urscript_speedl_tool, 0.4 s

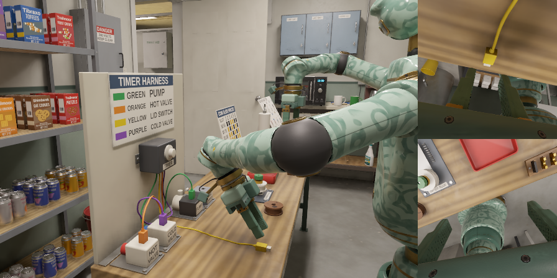R 304 184 1138, 0 100 0, 52 0 86, 110. L 123 358 686, 50 84 -21, 37 1 93, 34. Camera 1192, 0 20 98, 100 0 0

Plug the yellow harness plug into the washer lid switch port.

speedl(in_tool([0.000, 0.000, 0.000, 0.00, 0.00, 0.00]), a=5) # right
rq_move(0) # right
speedl(in_tool([0.016, 0.000, 0.022, 0.00, -0.01, 0.01]), a=5) # left
rq_move(177) # left
